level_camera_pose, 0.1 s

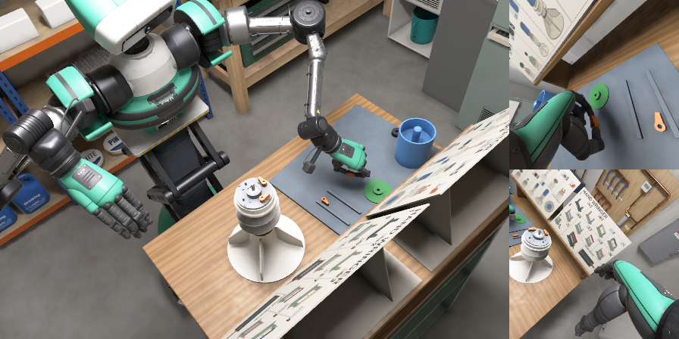R -341 688 455, 0 100 0, 86 0 -51, 96, tips 15 -12 123, 21 106 124, 4 106 125, -13 107 122, -28 104 102. L 152 1054 770, 8 98 20, -92 -1 38, 11, tips 17 -28 106, 17 -65 108, 7 -43 65, -9 -41 58, -21 -40 52. Base. Camera 1964, -10 79 61, 99 12 0
R415672364500600500586500449096t500500500i500500500m500500500r500500500l500500500 L538764442508598520408499538011t500500500i500500500m500500500r500500500l500500500 B500500500

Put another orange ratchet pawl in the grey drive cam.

L532753438508598520409499542000t500495498i501508496m500499499r499499498l500500499
